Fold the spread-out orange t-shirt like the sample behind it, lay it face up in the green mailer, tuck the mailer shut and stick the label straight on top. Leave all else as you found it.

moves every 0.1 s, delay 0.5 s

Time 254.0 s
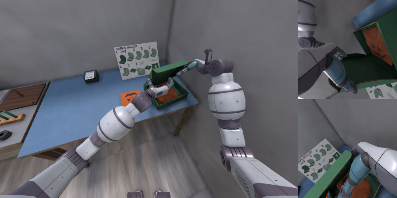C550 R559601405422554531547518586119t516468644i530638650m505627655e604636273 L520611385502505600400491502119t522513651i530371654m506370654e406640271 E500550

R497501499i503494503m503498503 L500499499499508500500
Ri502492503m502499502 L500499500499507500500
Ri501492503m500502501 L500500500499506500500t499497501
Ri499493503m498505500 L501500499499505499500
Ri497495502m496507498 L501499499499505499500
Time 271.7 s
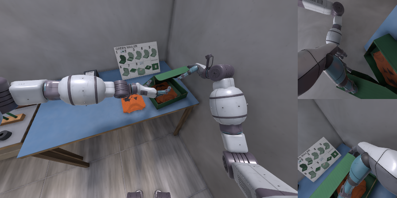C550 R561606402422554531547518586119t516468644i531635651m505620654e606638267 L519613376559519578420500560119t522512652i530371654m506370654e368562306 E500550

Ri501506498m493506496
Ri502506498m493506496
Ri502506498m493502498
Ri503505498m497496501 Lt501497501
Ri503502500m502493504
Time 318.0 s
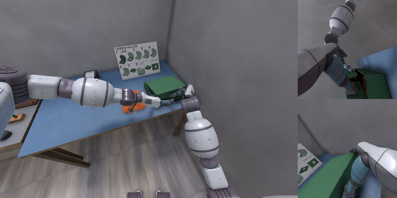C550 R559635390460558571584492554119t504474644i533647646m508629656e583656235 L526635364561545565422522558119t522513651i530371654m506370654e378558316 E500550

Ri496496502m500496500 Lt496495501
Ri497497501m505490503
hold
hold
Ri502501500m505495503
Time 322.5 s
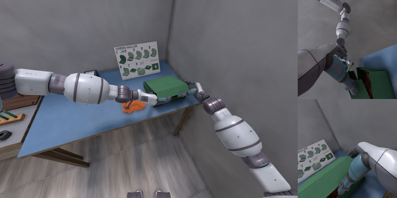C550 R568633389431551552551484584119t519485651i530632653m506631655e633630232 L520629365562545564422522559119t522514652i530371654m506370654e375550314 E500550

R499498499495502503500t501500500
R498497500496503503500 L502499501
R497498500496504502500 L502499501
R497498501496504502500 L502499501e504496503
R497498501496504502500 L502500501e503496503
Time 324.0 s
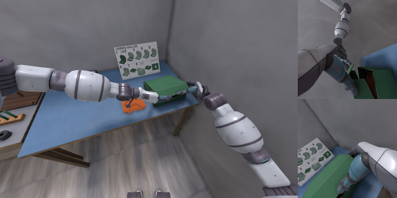C550 R566630388429551549558504581119t521487652i530631653m506631655e631631236 L522627367562545565422522559119t522515651i530371654m506370654e377548316 E500550

R497501499i500494502 L502500500t499498500
Ri500493503 Lt499498500
Lt498502499
R497500500i500492503 L502500501t498504499
Lt498503499
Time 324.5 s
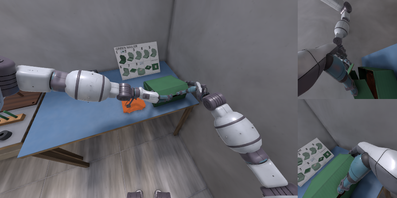C550 R565630388429551549559504581119t521487652i530633652m506631655e630632236 L523627367561545565422522558119t522517650i530371654m506370654e377549316 E500550

Ri500493502 Lt498500500
Ri500493502
Lt498497501
L501500500
hold
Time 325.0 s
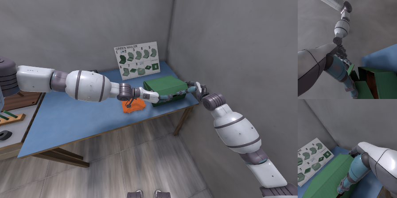C550 R565630388429551549559504581119t521487652i530631653m506631655e629633236 L523627367561545565422522558119t521523647i530371654m506370654e377549316 E500550

hold
hold
Ri501495501
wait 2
Ri500492503
Ri500489503
Ri500490503
R498501499i500490502 Lt498496502
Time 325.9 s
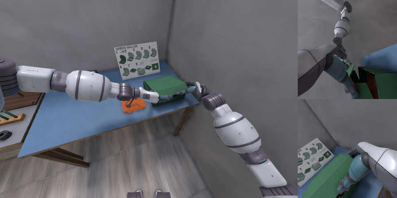C550 R565630388429551549559504581119t521487652i530629653m506631655e629633236 L523627367561545565422522558119t520525646i530371654m506370654e377549316 E500550

Lt498496502
Lt498496502
Ri500490503
Ri500488503 Lt496494502
Ri500489503 Lt496492502
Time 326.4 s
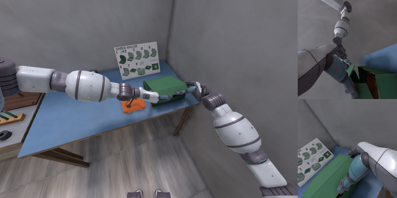C550 R565630388429551549559504581119t521487652i530626654m506631655e629633236 L523627367561545565422522558119t520525646i530371654m506370654e377549316 E500550

Ri500491502 Lt497489503
Lt498489503
Lt498490504
Lt498490503
Lt497490504
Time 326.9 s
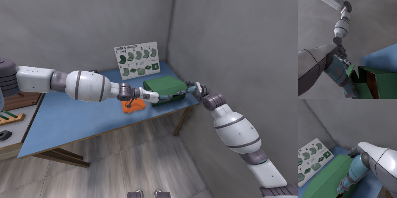C550 R565630388429551550559504581119t521486652i530625655m506631655e629633236 L522627367561545565421522558119t520524647i530371654m506370654e377549316 E500550

Lt498488504
Lt498487504
hold
Lt498486504
Lt498486504
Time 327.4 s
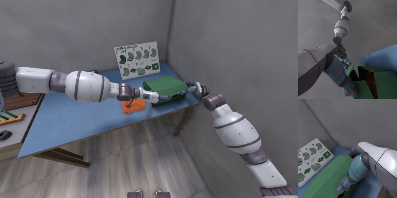C550 R565630388429551550559504580119t521486652i529626655m506631655e629633236 L522627367560545565421522557119t521520649i530371654m506370654e376550315 E500550

Ri501488503 Lt498485504
Lt498484504
Ri501487503 Lt498484504
Lt498483504
Ri501486503
Lt498483504
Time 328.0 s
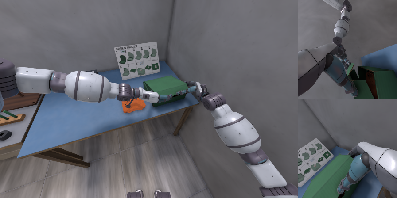C550 R566630388430551550559504580119t521486652i529627654m506631655e629633236 L522627367560545566421522557119t521518650i530371654m506370654e376550315 E500550

Ri502485504
Ri502484504 Lt497483504
hold
hold
hold
hold
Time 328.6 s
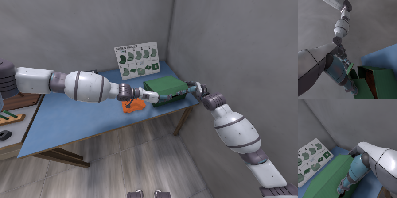C550 R566630388430551550560504580119t521486652i529629654m506631655e629633236 L522627367560546566421522557119t522513652i530371654m506370654e376550315 E500550

hold
Lt497486503
hold
R494501499500499500500t500499500
R494502499501499499500 Lt496487503
R494502499501500499500 L505500500
R493502499501500499500t500501500
R493502499501500499500 L505501501t496487503
R493502499501500498500 Lt496488503
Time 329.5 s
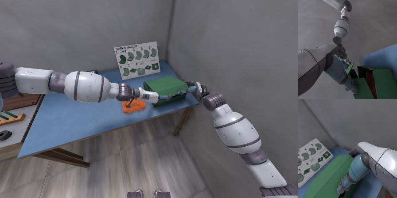C550 R566630388430551550560504580119t521486652i530629654m506631655e629633236 L522627367560546566421522557119t522512652i530371654m506370654e376550315 E500550

R493503499501501498500 L505501501
R493502499501502498500
R492503499501502498500t500501501 L505501500
R492502499501501498500 L505501500
R493503499501501498500 Lt497487503
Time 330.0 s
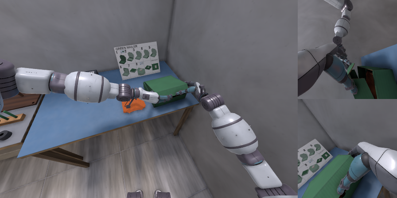C550 R565631388433552553563502578119t521486651i530629654m506631655e625636235 L522627367560546566421522557119t521513652i530371654m506370654e376551315 E500550

R493503499501502498500 L505501501
R492503499501502498500
R492502500501502498500t502501500i500484503e491506500 L505501500
R492502500501502498500
R493503500501502498500t502502500 L506501500
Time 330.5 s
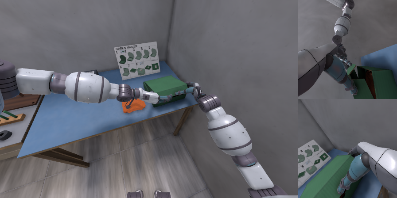C550 R565632388437553557567499575119t521486652i530629654m506631655e620640234 L522628367560546566421522557119t521514652i530371654m506370654e376551315 E500550

R493503499501502499500i500484504 L505501500t498484504
R493503500501502499500i500483504 L505501500
R493502500500502499500t501499500
R493503500500503498500t501495499i501484504 L506501500
R493503500500503498500t502495498 Lt498483504
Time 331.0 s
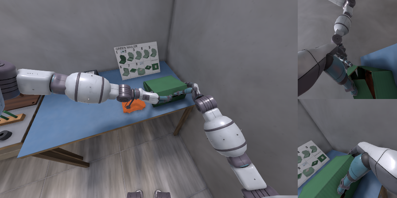C550 R564633388442554561571496570119t521486651i530628654m506631655e614643234 L522628367560546566421522557119t521516651i530371654m506370654e376552315 E500550

R492503500501503499500t502496498 L506501499
R493502500501503499500t502499499 L506500499
R492503500500503499500t501499500 L506501499t498482504
R492503500500502498500t502502501
R492502500501502498500 L506500500
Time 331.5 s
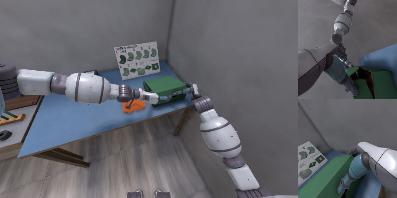C550 R563634389447555564574495567119t520483650i530628654m506631655e609646234 L522629367560546566421522557119t521516651i530371654m506370654e376552315 E500550

R492502500501503499500t502500500 Lt498481505
R492502501500504499500t502498500 L506500499t497480505
R492502501500503499500 L506500499
R493502501500503499500t503499500 L507501500t498478505
R493502500t504501500 L507500500
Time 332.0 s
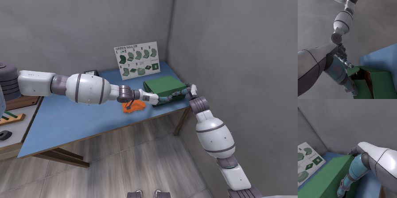C550 R562634389451556567578493563119t521480648i530628654m506631655e603649234 L522630367560546566421522557119t522516651i530371654m506370654e376553314 E500550

R493502500501502499500 Lt498478505
R493502500501502499500t505501501
Rt506500501 Lt498477505
Rt506501501 L507499499
R494501500500501499500 Lt498476505
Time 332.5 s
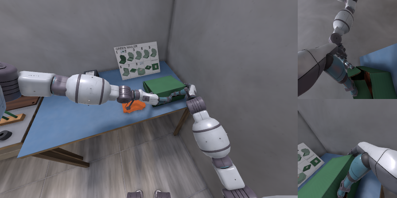C550 R562635389455556569581493558119t519477647i530627654m506631655e598651234 L522630367559546566420521557119t521516651i530371654m506370654e376554314 E500550

hold
Rt505503502
Lt498476505
Rt506503502i499486503 Lt498476505
Rt506503501 L508499500
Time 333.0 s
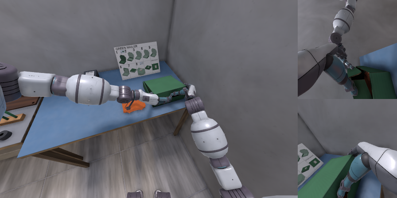C550 R562635389456556570582493557119t520477647i530627654m506631655e597652234 L522631367559546566420521557119t521516651i530371654m506370654e375554314 E500550

Rt506503501i499485503 Lt498476505
Lt498476505
Rt506501500 Lt498476505
Rt499504501
Rt500504501i500484504
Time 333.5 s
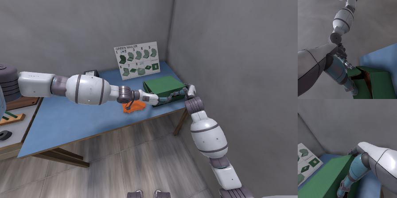C550 R562635389457557570582492557119t520478648i530627654m506631655e597652234 L521631367559546566420521557119t521515652i530371654m506370654e375554314 E500550

Rt505504502
R494501500t507505503
Rt507506503i501483504 Lt498479504
Rt507508503
Rt507509503
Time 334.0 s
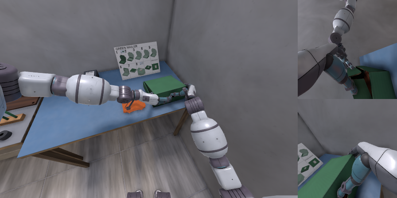C550 R562635389457557570582492557119t518479647i529628654m506631655e596652234 L522631367559546566420521557119t522513652i530371654m506370654e375554314 E500550

Rt502510503 Lt497480504
Rt505509503 Lt497481504
Rt504508503
Rt506507503 Lt497481504
Rt506508503 Lt497481504
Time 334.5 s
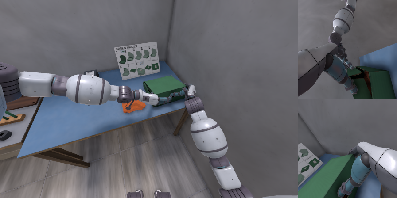C550 R562635389457557570582492557119t520482649i530630653m506631655e596652234 L522631367559546566420521557119t522512653i530371654m506370654e376554314 E500550

Lt497482504
Ri499482504
hold
Rt505508502 Lt497482504
Ri499481505
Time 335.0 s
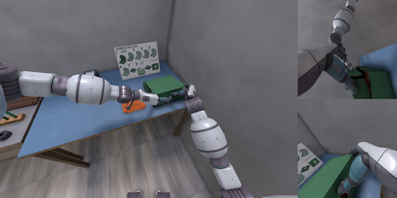C550 R562635389457557570582492557119t521485651i530631653m506631655e597652234 L522631367560546566421522557119t522512652i530371654m506370654e376554314 E500550

Ri499482505
Rt505509502i499481505 Lt497483504
hold
Rt505510503
Lt497483504
Rt505510502i500482504 Lt497484503
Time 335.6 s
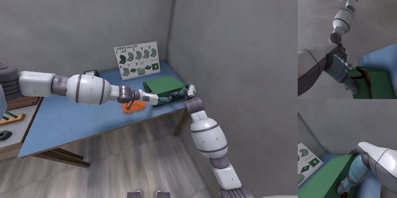C550 R562635389457557570582492557119t521486651i530631653m506631655e597652234 L522631367560546566421522557119t521513652i530371654m506370654e376553315 E500550

Lt497484503
Rt505508501 Lt497484503
Rt505505501i499482505
Rt504502500i499481505
Ri499481505 Lt497483504
Rt504502500
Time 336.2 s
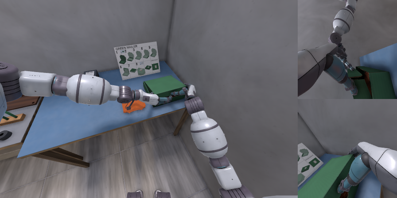C550 R561635389457557570582492557119t521487651i530630653m506631655e597652234 L522631367560546566421522557119t521515651i530371654m506370654e376553315 E500550

Lt497482505
Rt504503501 Lt498481505
Lt498480505
hold
Lt497479505
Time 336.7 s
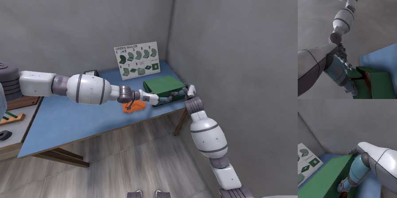C550 R561635389457557570582492557119t522489651i530630653m506631655e596652234 L522631367560546566421522557119t521516651i530371654m506370654e376553315 E500550

hold
Lt497479505
hold
hold
Lt497479504
hold
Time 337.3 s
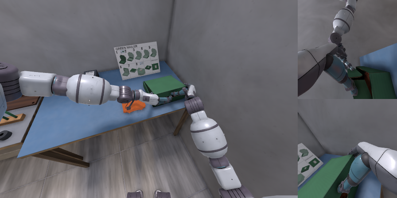C550 R562635389457557570582492557119t521488651i530629654m506631655e596652234 L522631367560546566421522557119t522515651i530371654m506370654e376553314 E500550

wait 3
Lt497479504
hold
hold
R494502500 L507499499t496479505
R494503500501501501500
R495505500 L507501499
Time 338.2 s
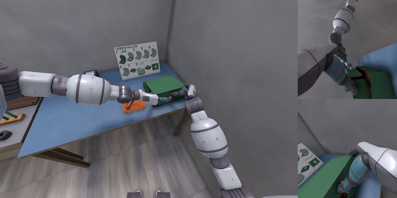C550 R562635389457557570582492557119t521488651i530629654m506631655e597652234 L522631367560546566421522557119t522514652i530371654m506370654e376554314 E500550

R495506499502501501500 L507501499t497478505
R495506499502501501500 L507503499
R494507499502501501500e492504494 L507503498
R495507499503501501500t505504501e492504494 L507503498
R495507499503501501500e491504493 L507503498
R495507499503501501500 L507503499
R495506499 L507503499
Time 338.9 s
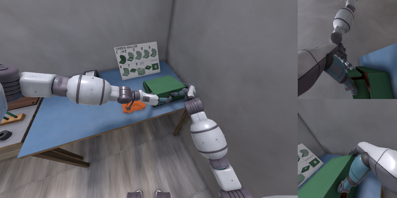C550 R562636389456555571582492557119t521488651i530629654m506631655e596652232 L522632366560546566421522557119t522514652i530371654m506370654e376555314 E500550

R495508499502501502500i499483504 L507504499
R495507499503501502500 L506503499t497479504
R494507499503501502500 L506504499t498479504
R494506499 L506504499
R494507499502501501500 L507504499t499481503
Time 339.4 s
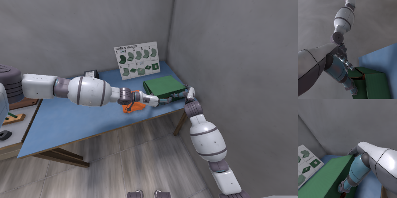C550 R562639389456552573582490556119t521489651i530629654m506631655e595653229 L522634366560546566421522557119t521513652i530371654m506370654e376556314 E500550

R495506500502500501500 L507503499
R494505500
R495503500501501501500 Lt498481504
L506500500t498482504
hold
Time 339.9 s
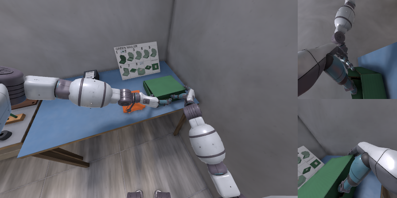C550 R562641389455548575582489556119t520489651i530630653m506631655e593654226 L522636365560545566421522557119t520512652i530371654m506370654e376558314 E500550

hold
Lt498482504
hold
hold
hold
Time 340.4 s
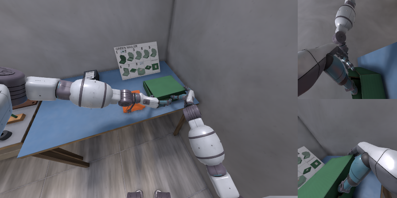C550 R562642389455547576582488556119t521489651i530630653m506631655e592654225 L522637365560546566421522557119t522513652i530371654m506370654e377559314 E500550

hold
Lt497482504
hold
Ri498482504
hold
hold
Ri498483504
hold
hold
Lt497482504
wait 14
Lt496483503
hold
R495502500500500502500
R496501500500499502500
R496501499500498502500
R497501498500497502500 Lt498483504
R499501497499495502500 L505499500
R500500497499494502500
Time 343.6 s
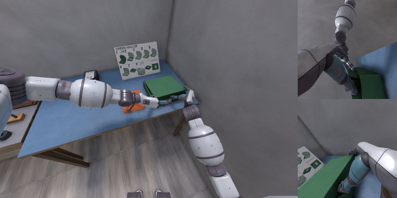C550 R562642389455547576582489556119t521489651i530630653m506631655e592654225 L522637365560546566421522557119t521514652i530371654m506370654e377559314 E500550

R503499498499494502500i499482504 L503499499
R506500498500494502500 L500499498t498485503
R510500500500494502500 L495499497t498487503
R512500501500495502500e531485502 L491499496t498490502
R512499502499496501500t497498501i501488503e528485504 L488499496t497494501
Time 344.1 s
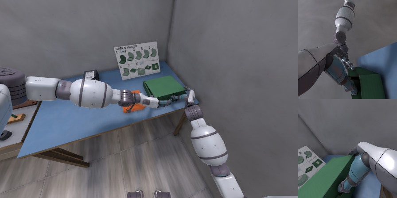C550 R563642388450546573579490560119t522489651i529630653m506631655e600651225 L523637365560545566421522557119t521512652i530371654m506370654e377559314 E500550

R509497502498497500500t496496500 L486499495t498499500
R504490503497499498500i501498501 L485496496t500506499
R500486503496501496500t498497499i500512497 L485496495t502512497
R497480503495502495500i500516496 L486493496t502511497e493485496
R497476504495502496500 L486491497
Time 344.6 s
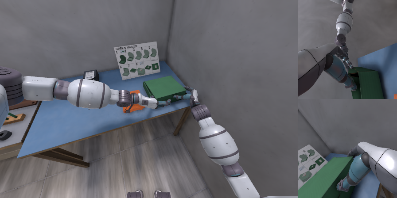C550 R567642388443545568574493567112t525491652i529615657m506631655e613645225 L519636363561545565422522558109t520500655i530371654m506370654e374556313 E500550

R497475505495503496500i500507498 L486489497t500503499
R496479506494503495500e503494525 L485490496
R493485506493503495500 L484489496t500501500
R492490506493503494500 L482489497
R488496505492503493500 L482490497
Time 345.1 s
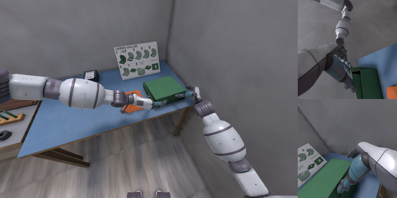C550 R568635389445552566574493567119t521486652i529625655m506631655e617642232 L512634361562545565422522559119t521511652i530371654m506370654e370550310 E500550

R483497505491504492500 L480489498
R476498503490505492500 L479489498
R472500502490505492500e477502535 L478490498e485491484
R471500501491504493500e478501533 L479490499e484496482
R473500501492503493500e478500530 L481491499e485498482
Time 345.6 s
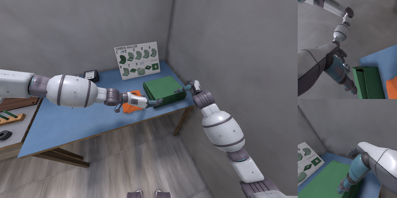C550 R565628391453563562577494564119t521486652i529629654m506631655e615641244 L504629359562545565422522559119t521514652i530371654m506370654e364543305 E500550

R476500501493503495500e479500525 L485492499e488497486
R481500501495502496500e483500520 L487494500e491498488
R487501501497501497500 L491497500e494500492
R493501500498501498500 L495498500e495502494
R497499500 L498498500
